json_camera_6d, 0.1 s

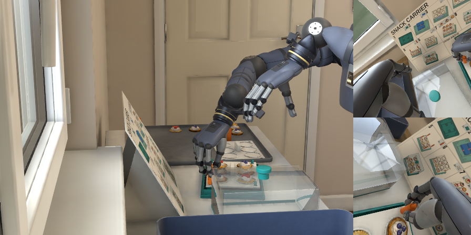R 95 147 1621, -4 97 24, -70 14 -70, 10, tips 16 33 125, 25 58 126, 7 59 125, -10 42 60, -21 40 55. L 226 -9 1426, 0 97 26, 97 -6 21, 96, tips 15 12 123, 21 -106 124, 4 -106 125, -13 -107 122, -28 -104 102. Base. Camera 1411, 0 -97 -26
{"right": {"position": [0.095, 0.147, 1.621], "rotation": [0.711, 0.195, -0.675, -0.702, 0.144, -0.698], "gripper": 0.010, "thumb": [0.016, 0.033, 0.125], "index": [0.025, 0.058, 0.126], "middle": [0.007, 0.059, 0.125], "ring": [-0.010, 0.042, 0.060], "little": [-0.021, 0.040, 0.055]}, "left": {"position": [0.226, -0.009, 1.426], "rotation": [-0.223, -0.251, 0.942, 0.975, -0.061, 0.214], "gripper": 0.096, "thumb": [0.015, 0.012, 0.123], "index": [0.021, -0.106, 0.124], "middle": [0.004, -0.106, 0.125], "ring": [-0.013, -0.107, 0.122], "little": [-0.028, -0.104, 0.102]}, "base": [0.000, 0.000, 0.000]}

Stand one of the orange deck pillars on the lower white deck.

{"right": {"position": [0.095, 0.147, 1.620], "rotation": [0.711, 0.195, -0.675, -0.702, 0.144, -0.697], "gripper": 0.015, "thumb": [0.016, 0.030, 0.125], "index": [0.025, 0.061, 0.126], "middle": [0.007, 0.062, 0.125], "ring": [-0.010, 0.042, 0.060], "little": [-0.021, 0.040, 0.055]}, "left": {"position": [0.226, -0.009, 1.427], "rotation": [-0.223, -0.251, 0.942, 0.975, -0.061, 0.215], "gripper": 0.096, "thumb": [0.015, 0.012, 0.123], "index": [0.021, -0.106, 0.124], "middle": [0.004, -0.106, 0.125], "ring": [-0.013, -0.107, 0.122], "little": [-0.028, -0.104, 0.102]}, "base": [0.000, 0.000, 0.000]}
